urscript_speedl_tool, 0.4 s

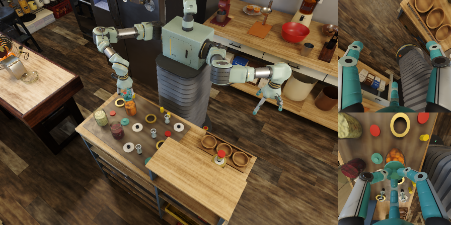R -273 1035 952, 0 100 0, 89 0 45, 13, tips 0 -15 146, 13 8 146, -13 6 146. L 501 940 785, 0 100 0, -77 0 -64, 142, tips 0 82 147, 71 -41 147, -71 -41 147. Base. Camera 1221, -1 79 62, 100 1 0

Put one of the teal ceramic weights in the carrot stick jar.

speedl(in_tool([0.001, 0.001, 0.024, 0.00, 0.00, 0.00]), a=5) # right
rq_move(255) # right
set_thumb([0.000, 0.000, 0.000]) # right
set_index([0.000, 0.000, 0.000]) # right
set_middle([0.000, 0.000, 0.000]) # right
speedl(in_tool([0.000, 0.000, 0.000, 0.00, 0.00, 0.00]), a=5) # left
rq_move(0) # left
set_thumb([0.000, 0.000, 0.000]) # left
set_index([0.000, 0.000, 0.000]) # left
set_middle([0.000, 0.000, 0.000]) # left
set_base([0.000, 0.000, 0.000])
